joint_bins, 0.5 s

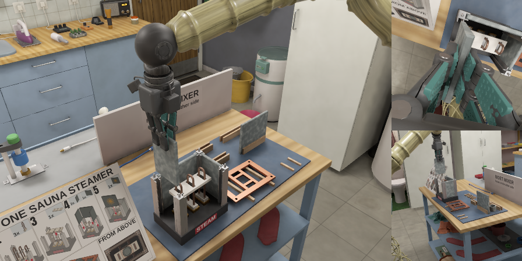R joints 126 2 64 84 131 75 74, 707 212 337, 0 0 -100, -12 -99 0, 9. Torso joints 520. Camera 221 668 788, 54 -64 -54, -77 -64 -2

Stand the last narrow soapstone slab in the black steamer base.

126 126 127 128 126 126 128 0 128
